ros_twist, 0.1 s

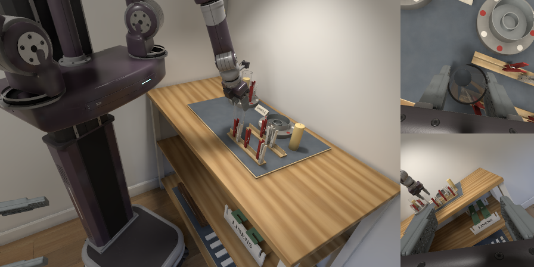R 258 -346 1019, 60 79 -7, 72 -58 -38, 94. L 327 410 959, 17 43 -89, 93 -36 0, 50. Base. Camera 625 -408 1408, -42 70 -57, 85 52 2

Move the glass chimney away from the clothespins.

right_twist: {linear: {x: 0.000, y: 0.000, z: 0.000}, angular: {x: 0.00, y: 0.00, z: 0.00}}
right_gripper: {position: 0.094}
left_twist: {linear: {x: -0.002, y: -0.001, z: 0.009}, angular: {x: 0.00, y: 0.00, z: 0.00}}
left_gripper: {position: 0.044}
cmd_vel: {linear: {x: 0.000, y: 0.000}, angular: {z: 0.00}}
